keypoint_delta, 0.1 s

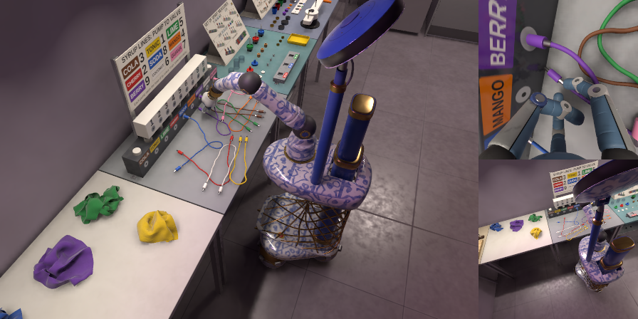R -217 1278 1560, -40 84 37, 62 54 -57, 26, tips 0 28 102, 15 9 147, -15 9 146. Base. Camera 2169, -1 74 67, 100 1 0

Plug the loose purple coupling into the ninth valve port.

R493509504500499506506503500t500500500i500500500m499500500 B500500500
